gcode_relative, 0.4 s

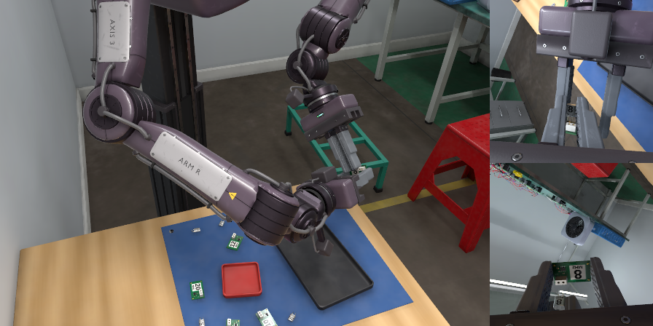R 481 -115 165, 18 97 -18, -83 6 -55, 39. L 469 -131 199, 69 -37 -62, -68 -3 -73, 10. Base. Camera 653 -763 715, -43 64 -63, 83 56 0

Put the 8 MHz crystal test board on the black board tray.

T1 G91 G1 X0.0 Y0.0 Z0.0 A0.0 B0.0 C0.0 S29.5
T2 G91 G1 X3.0 Y-0.8 Z-2.7 A0.0 B0.0 C0.0 S4.8
